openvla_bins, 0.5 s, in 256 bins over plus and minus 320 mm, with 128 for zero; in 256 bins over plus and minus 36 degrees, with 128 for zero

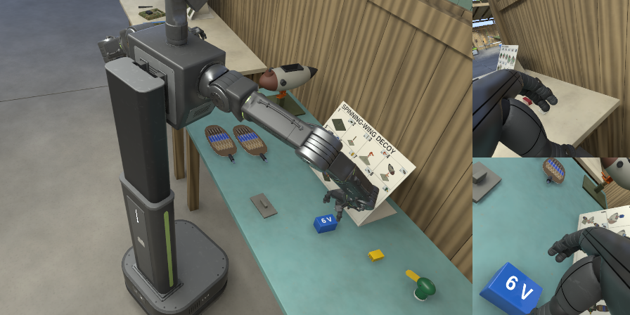R 340 184 1306, -8 73 68, -29 -67 69, 74, tips 12 -4 104, 20 82 105, 6 83 106, -8 34 55, -18 32 50. L -158 -559 1788, 50 44 75, 0 86 -51, 50, tips 12 -7 104, 20 -70 105, 6 -70 105, -8 -34 55, -18 -33 50. Base. Camera 1888, 8 -74 -67

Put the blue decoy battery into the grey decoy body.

127 130 129 127 128 128 234 128 128 128 128 128 128 128 128 128 128 128 128 128 128 128 128 128 128 128 128 128 158 128 128 128 128 128 128 128 128 128 128 128 128 128 128 128 128 128 128
